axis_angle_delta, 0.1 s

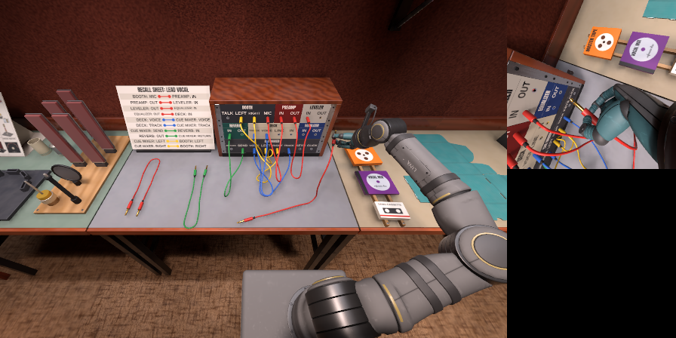R 582 -134 229, 60 70 -39, 17 -58 -79, 2, tips 16 28 91, 15 48 91, 5 37 52. Base. Head 0 49. Camera 18 158 710, 66 0 -75, 0 -100 0

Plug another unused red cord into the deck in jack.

position: 2.5 -0.6 -3.2; rotation: 0.36 0.86 0.36 6.9; gripper: 0.0; thumb: 0.1 0.5 -0.2; index: 0.1 -0.5 -0.3; middle: 0.0 0.0 0.0
base: 0.0 0.0 0.0
